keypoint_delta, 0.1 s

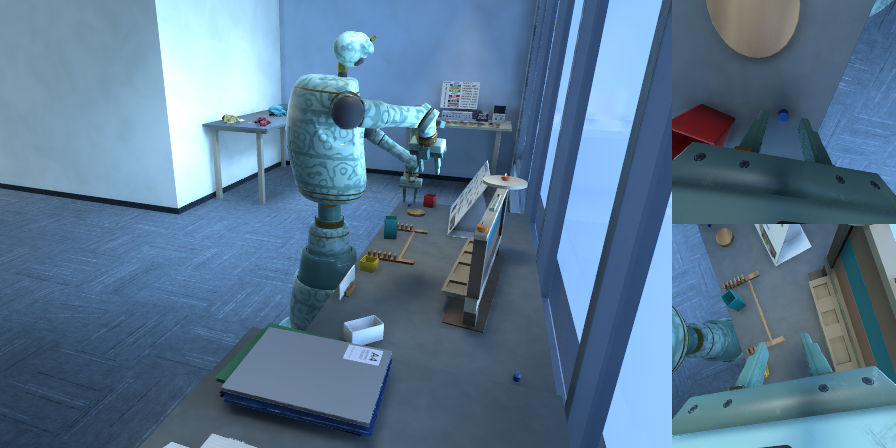R 327 363 1526, 22 88 41, 87 1 -49, 46. L 398 712 2284, -1 100 0, -95 0 32, 42. Base. Camera 744, 1 35 94, 100 -2 0

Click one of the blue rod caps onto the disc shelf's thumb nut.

L500513500500501500500501500
